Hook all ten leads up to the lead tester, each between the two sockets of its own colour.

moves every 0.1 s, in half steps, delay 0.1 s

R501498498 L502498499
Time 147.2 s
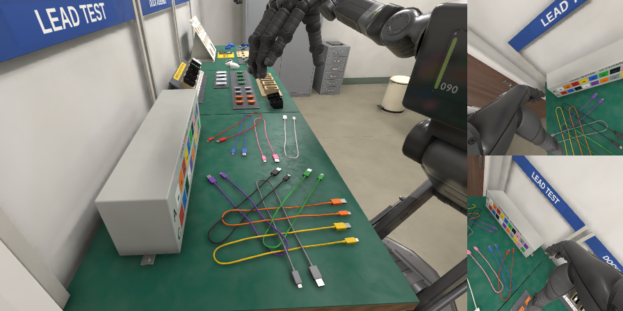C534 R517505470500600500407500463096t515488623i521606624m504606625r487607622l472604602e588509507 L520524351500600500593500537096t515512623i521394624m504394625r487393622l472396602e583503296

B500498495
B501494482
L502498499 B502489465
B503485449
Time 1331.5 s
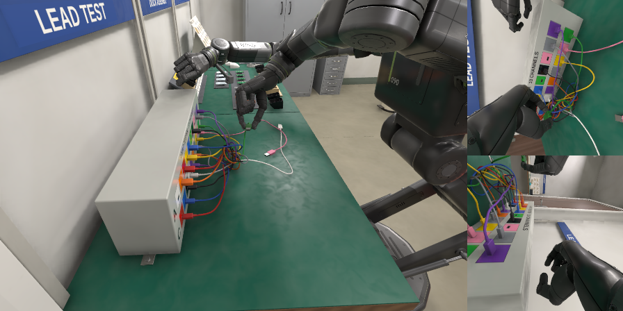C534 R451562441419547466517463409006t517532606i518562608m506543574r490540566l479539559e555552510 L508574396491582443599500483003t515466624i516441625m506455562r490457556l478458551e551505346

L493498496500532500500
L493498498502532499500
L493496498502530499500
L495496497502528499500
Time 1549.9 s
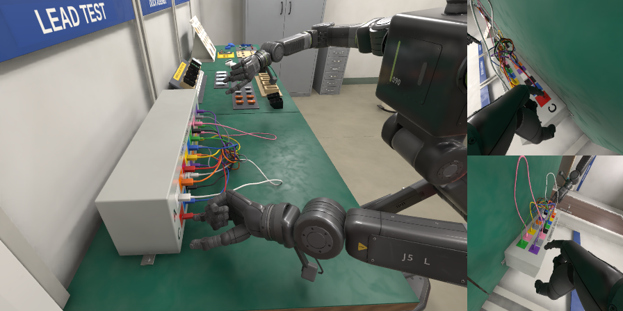C534 R491570471406534496504500400039t515521624i529610621m506540564r490537559l478537555e595543544 L481593323405521477518475405039t515479624i521391622m505460564r490462558l478462554e599556282

Li499512504
Li497511503
Li496507502
Li495500500
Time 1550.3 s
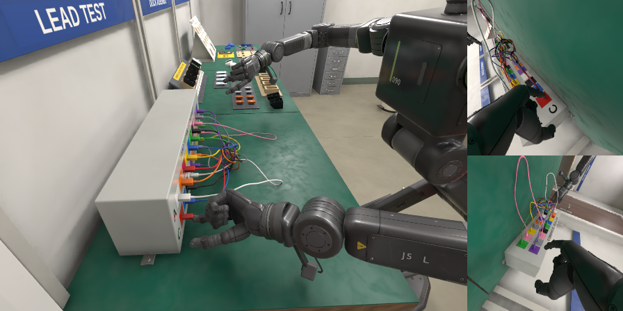C534 R491570471406534497504500400039t515521624i529610621m506540564r490537559l478537555e595543544 L481594324405521478517475405036t515479624i523397625m505460564r490462558l478462554e598555282

Li495494497
Li496488495
Li498483492
Li501484492
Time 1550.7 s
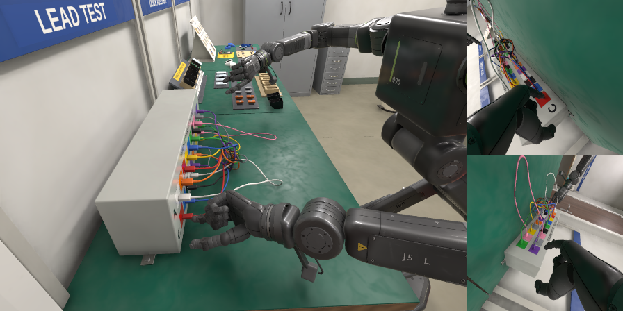C534 R491570471406534496504500400039t515521624i529610621m506540564r490537559l478537555e595543544 L481594323405521477517475405037t515479624i519395624m505460564r490462558l478462554e598555282

Li502485492
Li503490495
L491496505i503494497
L489498505
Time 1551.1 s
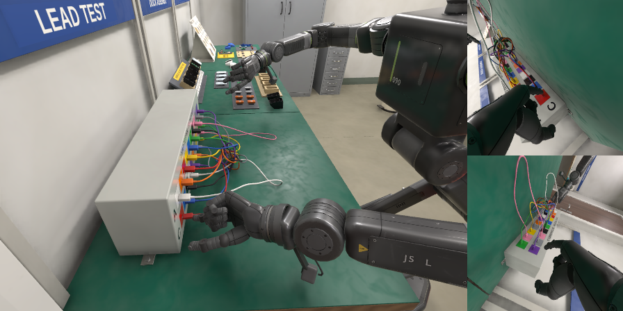C534 R491570471406534496504500400039t515521624i529610621m506540564r490537559l478537555e595543544 L480593322405521477518475405041t515479624i522385620m505460564r490462558l478462554e599555282

Li501494497
L489498503
hold
Li500493496
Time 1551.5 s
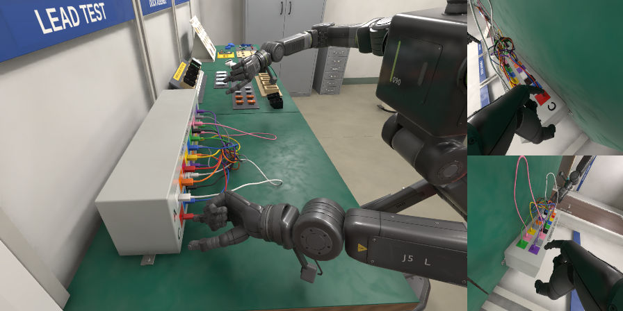C534 R491570471406534497504500400039t515521624i529610621m506540564r490537559l478537555e595543544 L480593322405521477518475405041t515479624i525386621m505460564r490462558l478462554e598555282

hold
hold
hold
hold
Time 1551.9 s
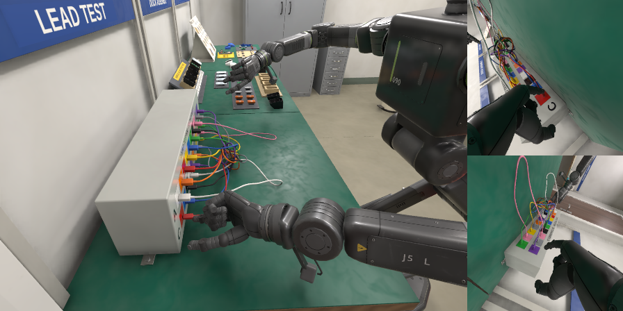C534 R491570471406534497504500400039t515521624i529610621m506540564r490537559l478537555e595543544 L480593323405521477518475405041t515479624i526386621m505460564r490462558l478462554e598554282

L492498502
L494496502
L496496501
L498496501i500493496
L498496501i501493496
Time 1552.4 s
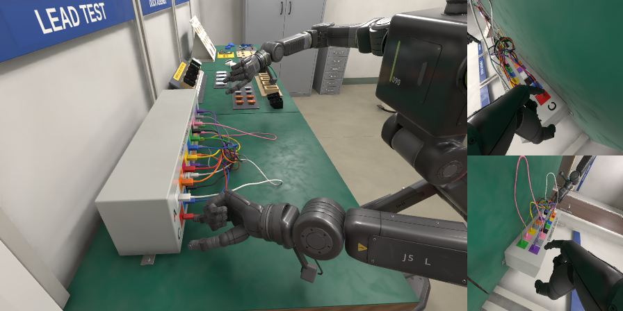C534 R491570471406534497504500400039t515521624i529610621m506540564r490537559l478537555e595543544 L480593322405521477518475405041t515479624i526386621m505460564r490462558l478462554e598555282

L499494498
Li502493496
hold
Li502494497
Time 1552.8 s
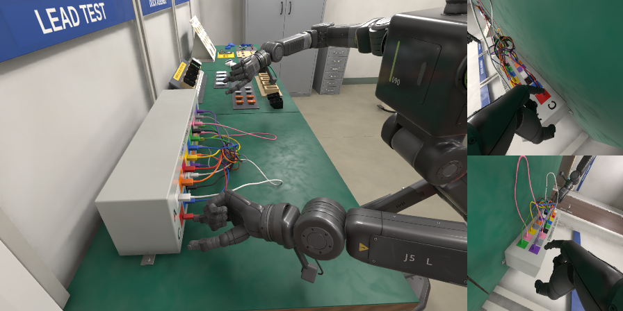C534 R491570471406534497504500400039t515521624i529610621m506540564r490537559l478537555e595543544 L480592322405520476518475405042t515479624i527385620m505460564r490462558l478462554e599555282

hold
Li502494497
hold
Li502495497
Li502495497
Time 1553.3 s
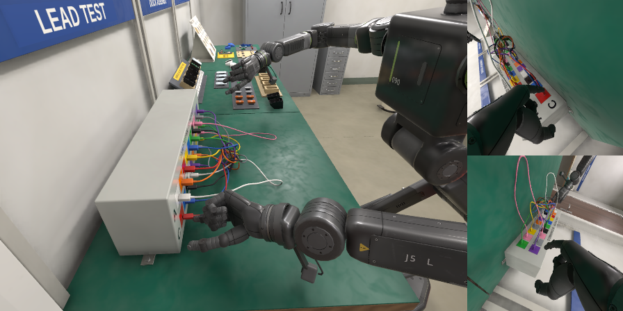C534 R491570471406534497504500400039t515521624i529610621m506540564r490537559l478537555e595543544 L480592322405520476519476405042t515478624i529383619m505460564r490462558l478462554e599555282

Li503494496
hold
hold
L505500503
L509500502i503494496
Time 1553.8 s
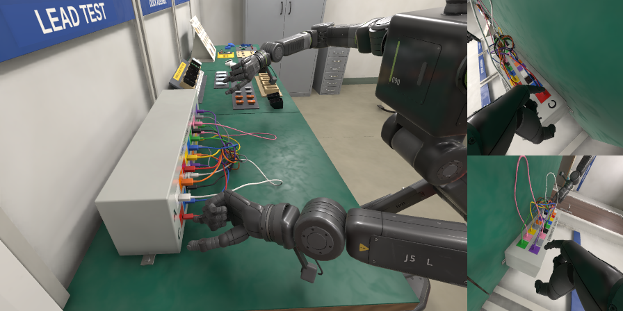C534 R491570471406534497504500400039t515521624i529610621m506540564r490537559l478537555e595543544 L480592322405520476519476405042t515478624i530383619m505460564r490462558l478462554e599555282

L513500502
L519498501
L522496497
L520490492
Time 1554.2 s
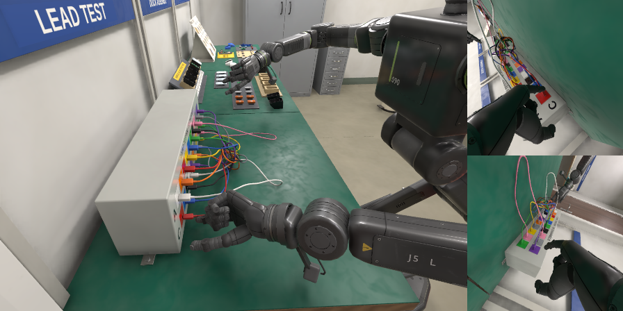C534 R491570471406534497504500400039t515521624i529610621m506540564r490537559l478537555e595543544 L482592322405520476519476405043t515478624i532382618m505460564r490462558l478462554e601556282

L517488488
L514490485
L509492489
hold
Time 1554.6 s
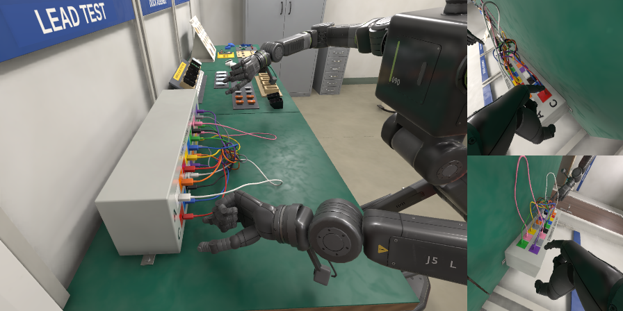C534 R491570471406534497504500400039t515521624i529610621m506540564r490537559l478537555e595543544 L485591320405520476519476405044t515478624i533380617m505460564r490462558l478462554e604553280

hold
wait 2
Lt514460485i496509504
Lt516446475i496509504
Lt512458478i497506502
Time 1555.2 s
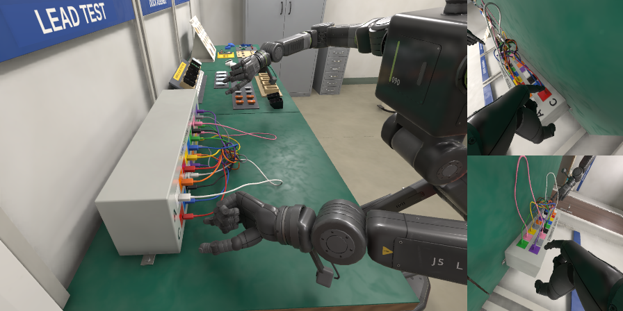C534 R491570471406534497504500400039t515521624i529610621m506540564r490537559l478537555e595543544 L485590319405520476519476405033t519469623i531383619m505460564r490462558l478462554e604552280

Lt505481486i500500499
Lt501491491i501498498
Lt501494494i501497498
Lt501496495
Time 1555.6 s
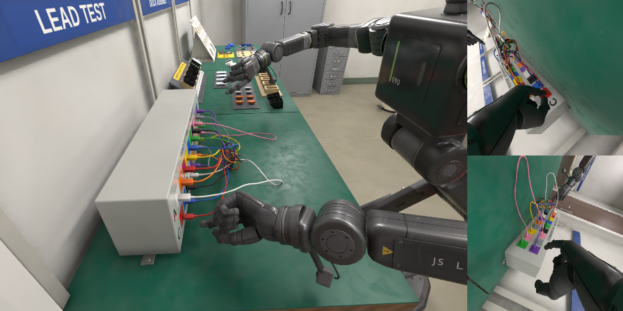C534 R491570471406534497504500400039t515521624i529610621m506540564r490537559l478537555e595543544 L485590319405520476519476405000t532426599i528394624m505460564r490462558l478462554e604552280

Li500496497
Li500496497
L501498502i500496497
L501498504502500499500i501496497
L500500508501498498500i501496497
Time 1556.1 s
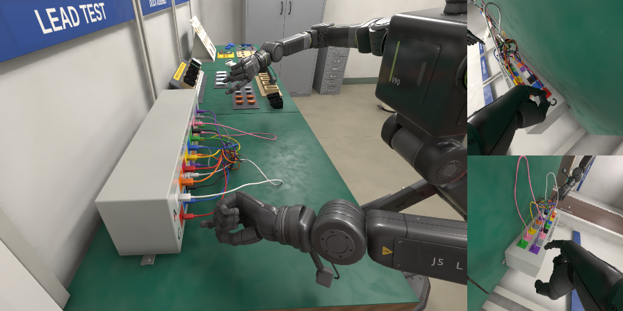C534 R491570471406534497504500400039t515521624i529610621m506540564r490537559l478537555e595543544 L485590319405520476519476405000t533422595i528394624m505460564r490462558l478462554e604552280

L500502513501498498500i501496497
L498506513503498497500i500496497
L495506512503496497500i500496497
L495504510i500496497
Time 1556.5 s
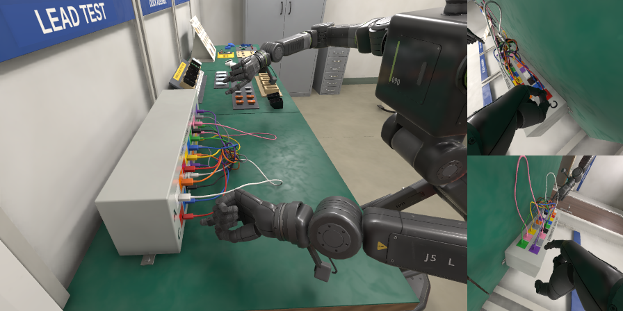C534 R491570471406534497504500400039t515521624i529610621m506540564r490537559l478537555e595543544 L485591321406522475519477405000t533422595i528394624m505460564r490462558l478462554e604555280

L495502510i501496497
L496500507502500499500i501496497
Li501496497
L501498502i500496498
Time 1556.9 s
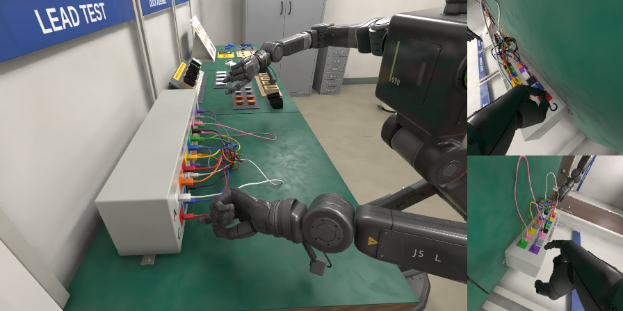C534 R491570471406534497504500400039t515521624i529610621m506540564r490537559l478537555e595543544 L484592323406523474521477405000t533422595i528394624m505460564r490462558l478462554e602558282

L501498502
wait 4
L499498504
L496500507
L494500508
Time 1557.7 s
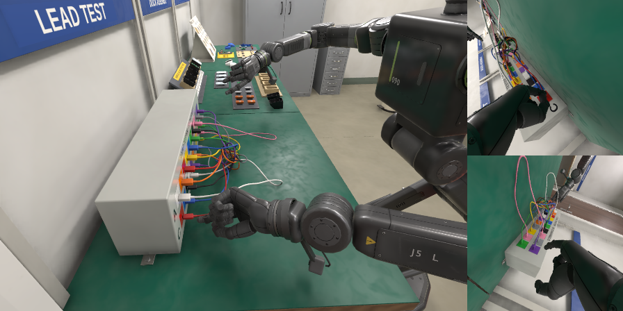C534 R491570471406534497504500400039t515521624i529610621m506540564r490537559l478537555e595543544 L483592323406524474520478405000t533422595i528394624m505460564r490462558l478462554e602559282

L495500504
L494498502i501496497
L492498502i501495496
L492498502i501494495
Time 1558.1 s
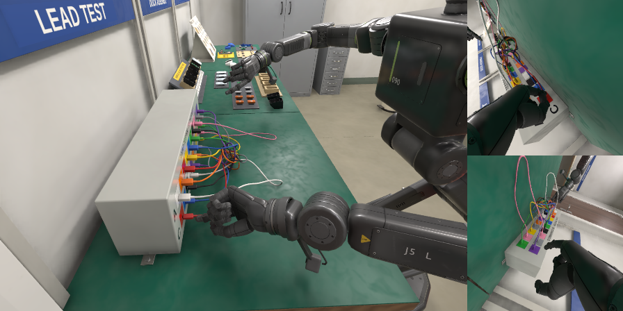C534 R491570471406534496504500400039t515521624i529610621m506540564r490537559l478537555e595543544 L482593324406524475520478405000t533422595i528394624m505460564r490462558l478462554e601559283

L490500501i501494495
L489500499i500493495
L487498500
Li500494498
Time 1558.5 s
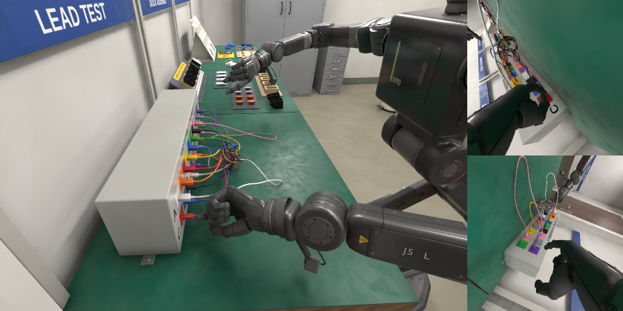C534 R491570471406534496504500400039t515521624i529610621m506540564r490537559l478537555e595543544 L482593324406524475520478405000t533422595i529393621m505460564r490462558l478462554e600558283

L489496499
L489496499
L489494497i499496500
Li498497500
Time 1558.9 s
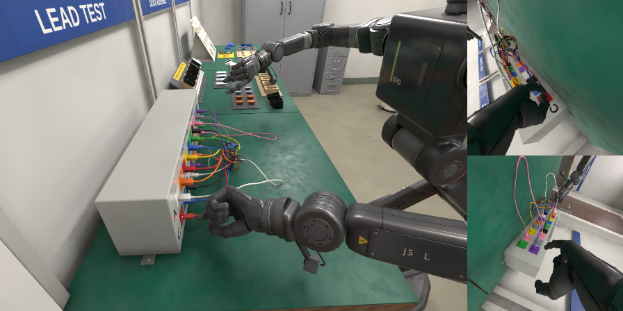C534 R491570471406534496504500400039t515521624i529610621m506540564r490537559l478537555e595543544 L481593324406525475519478404000t533422595i530390620m505460564r490462558l478462554e599557283

Li497498500
L489496499
hold
Li497499500
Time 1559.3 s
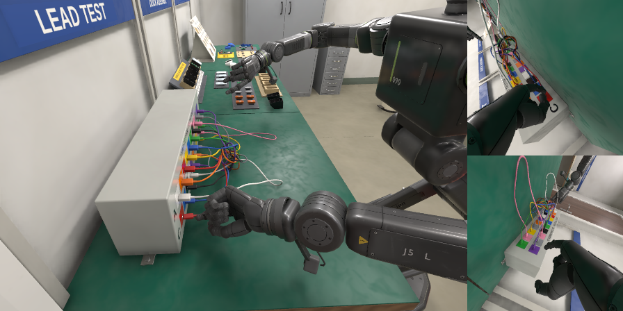C534 R491570471406534497504500400039t515521624i529610621m506540564r490537559l478537555e595543544 L481592324406525476519477404000t533422595i530389620m505460564r490462558l478462554e599557282

hold
Li496499501
hold
hold
hold
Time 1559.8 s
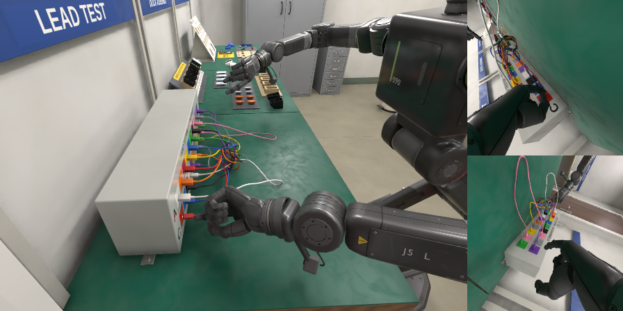C534 R491570471406534497504500400039t515521624i529610621m506540564r490537559l478537555e595543544 L481592324406525476519477404000t533422595i529390622m505460564r490462558l478462554e599556282

Li498498499
L496496499
L495494497
Li498498499
L495494497i498498499
L495494497
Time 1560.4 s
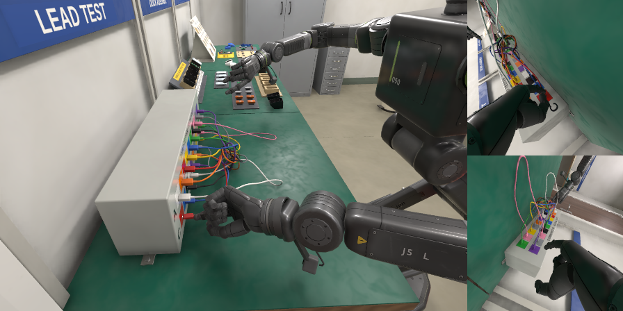C534 R491570471406534497504500400039t515521624i529610621m506540564r490537559l478537555e595543544 L481592323406525475519477405000t533422595i529388621m505460564r490462558l478462554e599557283

Li498499499
L493494498i498500499
Li498501500
Li498502500
hold
